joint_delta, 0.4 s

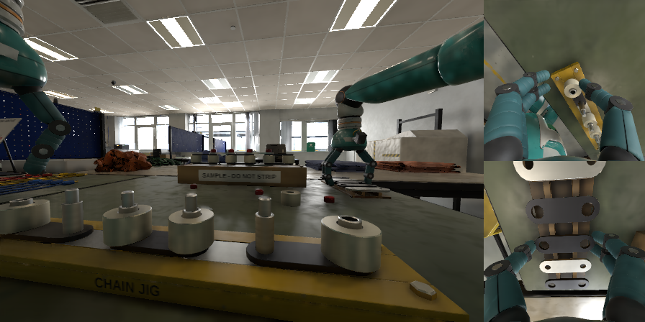R joints 117 52 -84 42 100 -91 -67, 685 -292 23, 0 -1 -100, 11 99 -1, 85, tips 0 -53 146, 12 49 147, -12 49 147. L joints 138 102 -93 135 -68 89 23, 362 281 90, 1 0 -100, 80 -59 1, 44, tips 0 31 146, 12 -30 147, -12 -30 147. Torso joints 370. Base. Camera 184 3 101, 100 3 -5, 3 -100 0

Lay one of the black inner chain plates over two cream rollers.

R513520506548500487532485t500509500i500492500m500492500 L506510509485508524478501t500501500i500500500m500500500 B500500500
